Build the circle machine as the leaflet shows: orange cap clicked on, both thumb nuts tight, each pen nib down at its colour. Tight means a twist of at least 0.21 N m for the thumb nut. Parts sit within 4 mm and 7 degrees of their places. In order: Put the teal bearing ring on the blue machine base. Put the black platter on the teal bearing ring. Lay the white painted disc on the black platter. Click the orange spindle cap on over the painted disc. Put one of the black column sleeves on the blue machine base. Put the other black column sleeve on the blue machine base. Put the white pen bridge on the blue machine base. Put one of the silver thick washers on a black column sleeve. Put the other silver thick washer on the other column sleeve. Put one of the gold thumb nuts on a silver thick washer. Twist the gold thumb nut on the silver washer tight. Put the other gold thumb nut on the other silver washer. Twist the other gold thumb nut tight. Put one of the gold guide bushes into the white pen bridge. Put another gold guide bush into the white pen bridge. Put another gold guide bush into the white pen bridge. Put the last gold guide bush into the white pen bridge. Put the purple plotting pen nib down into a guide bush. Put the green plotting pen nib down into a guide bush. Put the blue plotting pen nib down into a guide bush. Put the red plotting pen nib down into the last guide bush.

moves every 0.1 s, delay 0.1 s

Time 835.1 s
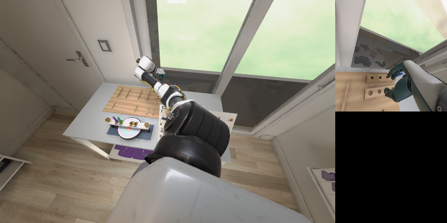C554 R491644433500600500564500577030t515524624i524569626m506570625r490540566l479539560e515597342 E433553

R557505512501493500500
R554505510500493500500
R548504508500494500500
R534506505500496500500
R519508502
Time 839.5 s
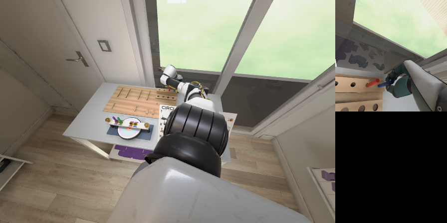C554 R516659437500600500556500583003t514535624i524553626m506554625r490540561l479540556e533594341 E433553

R500480500r500500497l500500498
R499469500m500497499r500500497l500500498
R498465498
R487467493r500501498l500501498
R470470488
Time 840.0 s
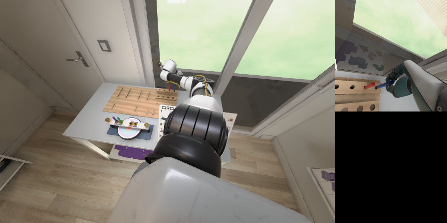C554 R512646437500600501556499583003t514535624i524553626m506554625r490541558l479540553e539584344 E433553

R455474483
R446475482r499501499l500501499
R443477481t502510497i499494497m500496498
R441477482500499500500t502511496i498493497l500501499
R442479481500498500500r500501499
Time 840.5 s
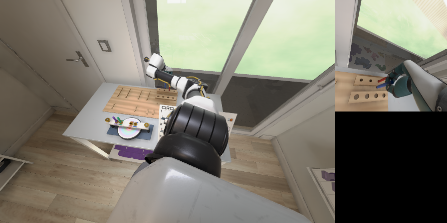C554 R490636430500600500556500583002t514536624i524552625m506554625r490542557l478542552e526593343 E433553

R443480481m500495498
R443482480500497500500r500501499
R443482479500495500500
R443483477500493500500
R444484475500491500500t501507498i499495498m500497498
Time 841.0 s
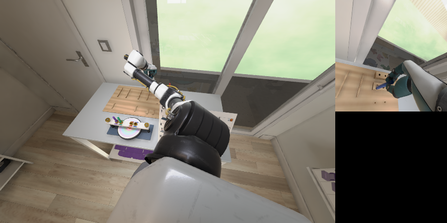C554 R460627419500600500549500587002t515536624i524552626m506554625r490543556l478542551e501601338 E433553

R445486471500489500500
R449488466500486500500
R454490461500483500500
R461492456500480500500
R471495453500479500500
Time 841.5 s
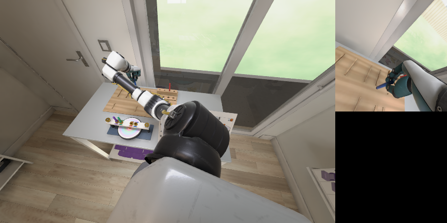C554 R439623404500600500528499596003t515536624i524552625m506555625r490543556l478542551e487606329 E433553

R480498451499478501500
R489501449499478501500t501509497i498494498m500496498
R497502447499478500500t501510497m500495498
R504504444500478500500i498493498
R510504443500479500500
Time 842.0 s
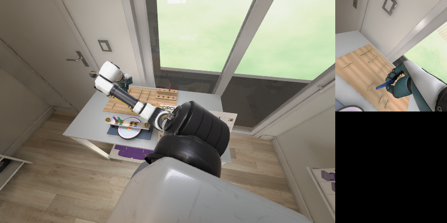C554 R434624378500600501488499599002t515536624i524552626m507555625r490543556l478542551e494617319 E433553

R515506441499479500500i498493497m499495498
R519506440499479500500
R522507441499480500500
R524508442499481500500
R521509451499483500500
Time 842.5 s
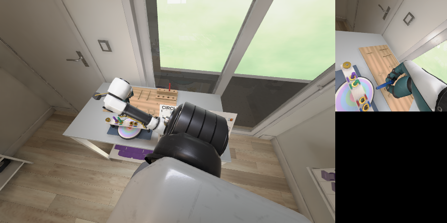C554 R444628351500600501457499590002t514536624i524552625m506554625r490543556l478542551e512627307 E433553

R515510467499488500500
R508509482499493500500
R502507493499497499500t502507498i499496498m500497498
R499504497
R498502499m500497499
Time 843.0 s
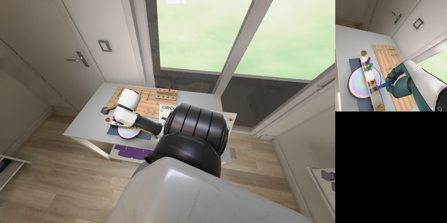C554 R447631344500600500449500586002t515536624i524552625m506554625r490543556l478542551e520629301 E433553

R499501499t501507498
hold
R500500498
hold
hold
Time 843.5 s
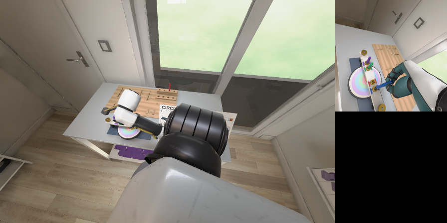C554 R447632344500600500449500586002t515536624i524552625m506554625r490543556l478542551e520630301 E433553

hold
hold
R499499499
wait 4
R498500500
hold
hold
hold
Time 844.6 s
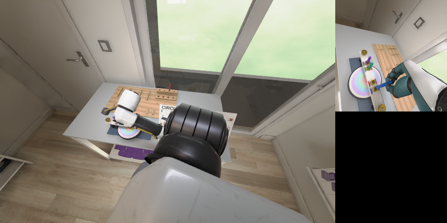C554 R446632345500600500449500586002t515536624i524552625m506554625r490543556l478542551e520629301 E433553

R500500500
R502501501
R502504501
R502505500
R501508499
R499510498
